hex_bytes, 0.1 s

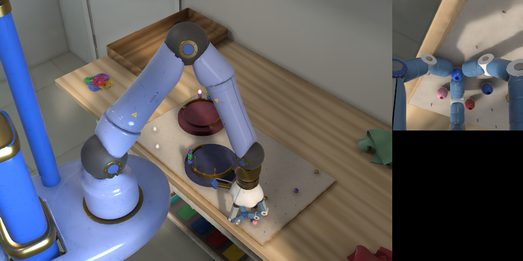R 126 1132 856, 1 100 1, 71 -1 70, 14, tips 0 -15 133, 13 7 133, -12 7 133. Base. Camera 1141, -1 68 73, 100 1 0

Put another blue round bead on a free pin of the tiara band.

800800800800800800FFF8008157F47EC7F27EE8147F27EE800800800
